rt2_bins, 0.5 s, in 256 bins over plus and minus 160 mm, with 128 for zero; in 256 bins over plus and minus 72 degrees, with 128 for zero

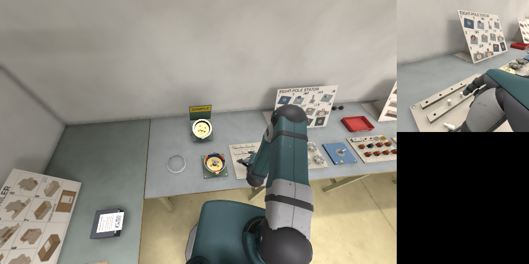R 502 23 870, 44 46 -77, 76 -65 5, 56, tips 16 -2 124, 15 94 125, 6 44 74. Base. Head 14 55. Camera 10 190 1758, 56 14 -82, 24 -97 0

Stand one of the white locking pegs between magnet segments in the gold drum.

0 129 129 125 129 128 128 191 128 144 114 129 111 114 128 128 128 128 128 128 128 128
